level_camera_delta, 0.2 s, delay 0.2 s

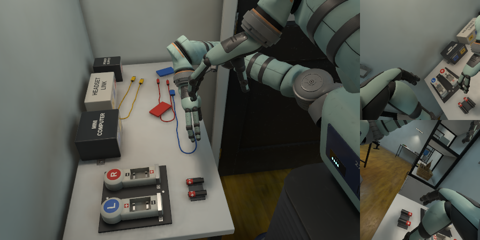R 39 481 522, 23 95 -21, -16 -18 -97, 81, tips 13 -10 103, 18 89 104, 3 90 105. L 68 284 408, 0 100 0, 99 0 14, 81, tips 13 10 103, 18 -89 104, 3 -90 105. Base. Camera 628, -1 66 75, 100 2 0

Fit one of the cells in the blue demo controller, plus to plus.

R495505447510481515500i500500500 L500500500 B500500500
